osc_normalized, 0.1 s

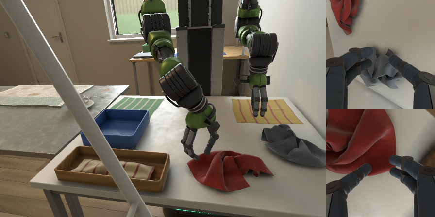R 556 26 62, 11 0 -99, 58 -81 6, 29, tips 0 -24 145, 12 22 147, -12 22 147. L 355 221 102, 50 0 -87, -87 0 -50, 26, tips 0 22 145, 12 -21 146, -12 -21 147. Base. Camera 1071 42 451, -88 -21 -42, -19 98 -7

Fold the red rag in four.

[0.002, -0.002, -0.011, 0.000, 0.000, 0.000, 0.53, 0.000, 0.000, 0.000, 0.000, 0.000, 0.000, 0.000, 0.000, 0.000, 0.000, 0.000, 0.000, 0.000, 0.000, 0.000, 0.58, 0.000, 0.000, 0.000, 0.000, 0.000, 0.000, 0.000, 0.000, 0.000, 0.000, 0.000, 0.000]
